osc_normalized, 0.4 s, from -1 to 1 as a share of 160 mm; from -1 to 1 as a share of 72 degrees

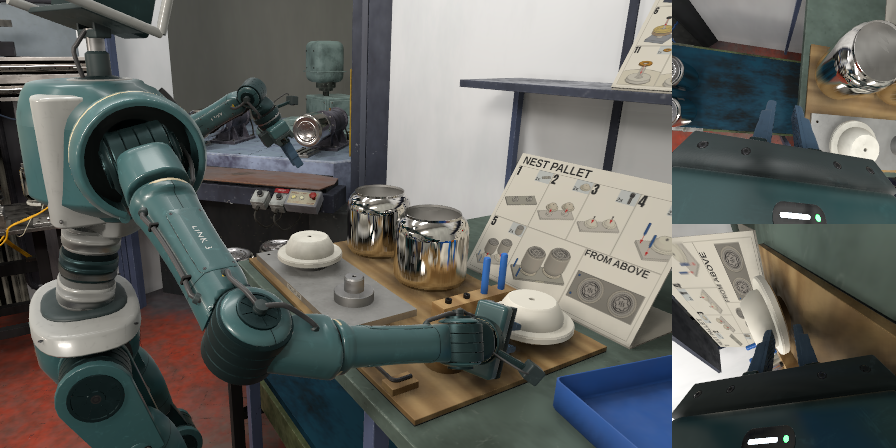R 570 -442 44, 86 35 -37, -35 -14 -93, 27. L 502 270 218, 52 -6 -85, -11 -99 1, 24. Base. Camera -56 -995 497, 45 84 -31, 88 -47 0

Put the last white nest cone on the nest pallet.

[0.072, 0.031, 0.031, 0.026, -0.063, 0.001, 0.51, 0.000, 0.000, 0.000, 0.000, 0.000, 0.000, 0.57, 0.000, 0.000, 0.000]
